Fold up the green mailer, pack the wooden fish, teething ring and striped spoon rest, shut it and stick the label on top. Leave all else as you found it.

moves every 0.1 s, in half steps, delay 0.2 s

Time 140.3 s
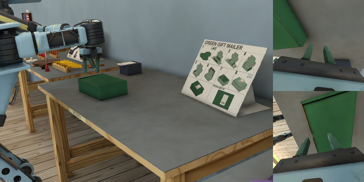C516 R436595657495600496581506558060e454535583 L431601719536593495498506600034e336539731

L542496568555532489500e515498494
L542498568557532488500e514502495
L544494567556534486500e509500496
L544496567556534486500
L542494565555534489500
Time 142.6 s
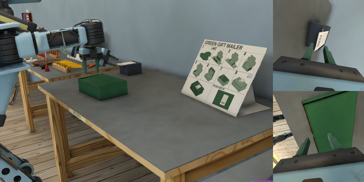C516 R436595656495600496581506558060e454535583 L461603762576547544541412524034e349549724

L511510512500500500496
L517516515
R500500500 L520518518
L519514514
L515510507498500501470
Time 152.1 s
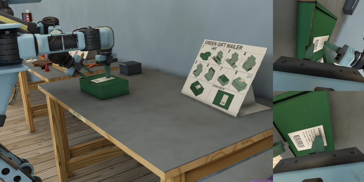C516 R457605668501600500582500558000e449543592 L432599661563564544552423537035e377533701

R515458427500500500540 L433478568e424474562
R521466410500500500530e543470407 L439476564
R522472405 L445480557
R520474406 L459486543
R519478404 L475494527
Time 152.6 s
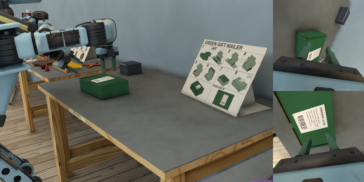C516 R461594652501600500582499558050e457536577 L415591678563564544552424537050e358524718

R521478410 L491496511
R519482419
R513486440 L500502500
R507490464
R503496486
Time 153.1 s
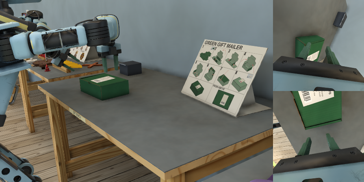C516 R466588628501600500582499558050e462532553 L410590683562565544553424538050e348523723

hold
hold
hold
hold
hold
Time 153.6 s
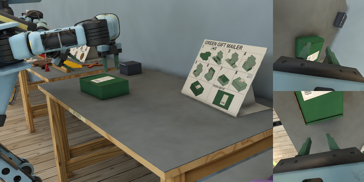C516 R466587625501600500582500558050e463532548 L410590683562565544553424538050e349523723

hold
hold
hold
hold
hold
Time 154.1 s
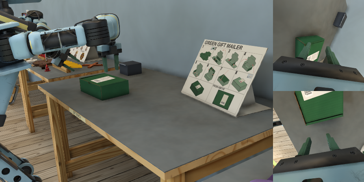C516 R466587625501600500582500558050e463532548 L410590683562565544553424538050e349523723

done
